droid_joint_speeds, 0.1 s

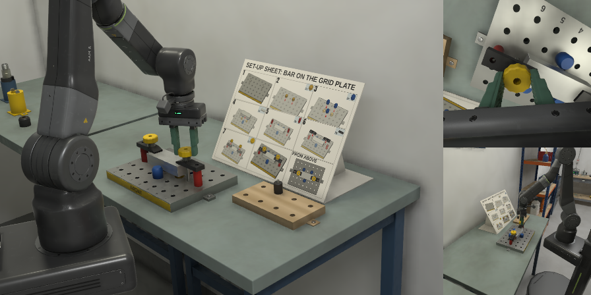R joints -43 25 110 0 45 169, 365 193 971, 0 0 -100, -81 58 0, 36. Torso joints 494. Camera 66 -1233 1547, 25 90 -37, 95 -29 -7

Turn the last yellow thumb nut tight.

[0.00, 0.00, 0.00, 0.00, 0.00, 0.01, 0.54, 0.000]
